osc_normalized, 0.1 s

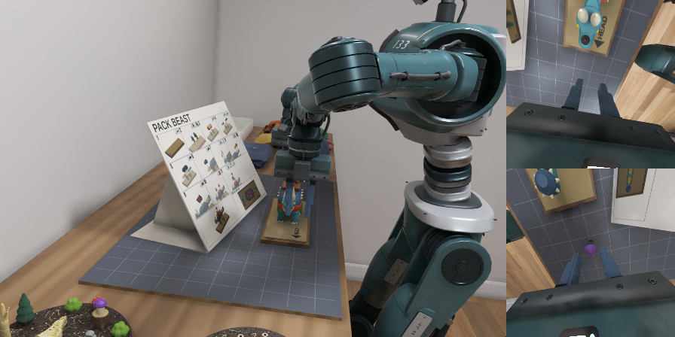R 349 -215 86, 0 1 -100, 100 0 0, 35. L 300 189 114, 0 2 -100, -100 -1 0, 30. Base. Camera 282 1112 461, 12 -95 -28, -99 -15 7

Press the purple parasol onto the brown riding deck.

[0.000, 0.000, 0.000, 0.000, 0.000, 0.000, 0.36, -0.003, 0.022, -0.011, -0.012, 0.003, 0.002, 0.46, 0.000, 0.000, 0.000]
